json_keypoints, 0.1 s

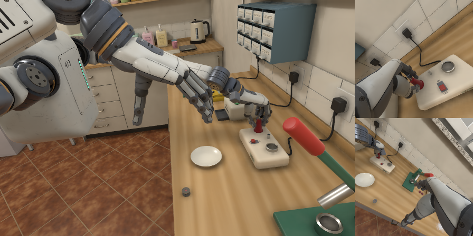R 375 -315 313, 0 0 -100, 100 0 0, 96, tips 15 -12 123, 21 106 124, 4 106 125, -13 107 122, -28 104 102. L 659 -21 74, 16 0 -99, -99 0 -16, 15, tips 14 -31 124, 22 -60 126, 4 -62 125, -12 -55 122, -28 -57 109. Camera 389 -642 493, -1 87 -50, 99 -6 -12
{"right": {"points": [375.0, -315.0, 433.5, 317.0, -315.0, 313.5, 433.0, -315.0, 313.5], "thumb": [14.9, -12.0, 123.1], "index": [21.1, 105.6, 124.2], "middle": [3.9, 106.3, 125.3], "ring": [-12.6, 106.7, 121.6], "little": [-28.2, 104.3, 102.2]}, "left": {"points": [640.6, -20.7, 192.3, 642.1, -21.2, 71.0, 676.6, -21.0, 76.5], "thumb": [14.0, -31.1, 123.9], "index": [21.8, -60.2, 125.7], "middle": [4.0, -61.9, 125.1], "ring": [-12.4, -54.6, 121.8], "little": [-27.6, -57.0, 109.0]}}

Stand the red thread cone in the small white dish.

{"left": {"points": [640.7, -21.2, 195.3, 649.3, -21.7, 75.2, 669.6, -21.6, 78.4], "thumb": [15.6, -40.8, 121.2], "index": [20.7, -53.2, 123.7], "middle": [4.1, -58.9, 124.2], "ring": [-12.5, -54.5, 121.8], "little": [-27.5, -57.0, 109.0]}}
